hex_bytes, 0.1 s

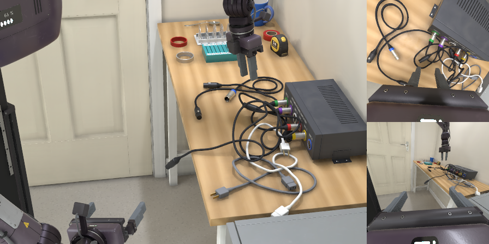R -150 881 999, 28 15 95, 94 -22 -25, 110. L 182 844 1532, 18 98 -10, 50 -18 -85, 36. Camera 992, 0 55 84, 100 0 0

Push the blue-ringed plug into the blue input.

8008008018008008000008566C586A79B7DE6D8AB4
